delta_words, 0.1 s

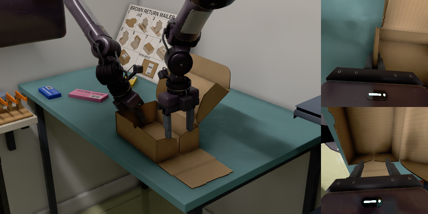R 43 552 1097, 1 100 0, 83 -1 56, 65. L -77 602 1293, 41 87 28, 56 0 -83, 9. Base. Camera 635, -1 40 92, 100 2 0

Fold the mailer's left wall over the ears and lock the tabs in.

R left 1 down 10 near 3 tipaway 0 open 1 L left 1 away 3 tipaway 0 close 1 B500500500
